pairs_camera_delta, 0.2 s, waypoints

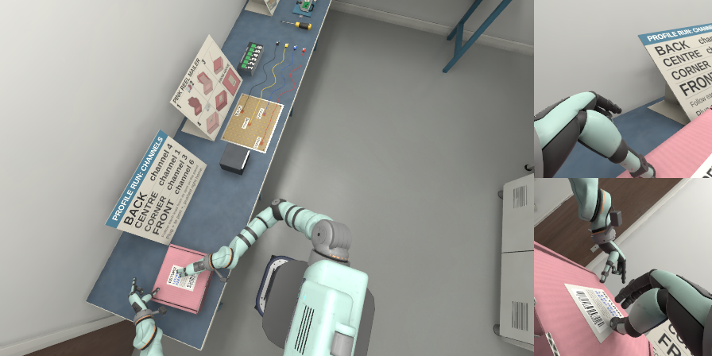R -328 385 1021, -60 41 69, -77 -4 -64, 20, tips 8 24 103, 18 56 106, 3 57 106. L -482 423 998, -1 -36 93, 85 49 20, 60, tips 14 11 103, 13 -87 104, 5 -37 63. Base. Camera 1175, 0 -34 -94

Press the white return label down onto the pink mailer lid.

R: position x=+24 y=+8 z=+2 rotation rx=+0.0 ry=+0.3 rz=-0.1 grip=+15 thumb thumb_x=+2 thumb_y=-15 thumb_z=+2 middle middle_x=+0 middle_y=+0 middle_z=+0 | L: position x=+0 y=+0 z=+3 rotation rx=+0.1 ry=-0.5 rz=+0.1 grip=-1 thumb thumb_x=-6 thumb_y=-1 thumb_z=-1 index index_x=+0 index_y=-1 index_z=-1 middle middle_x=+0 middle_y=+0 middle_z=+1 | base forward=+0 left=+0 turn_left=+0.0
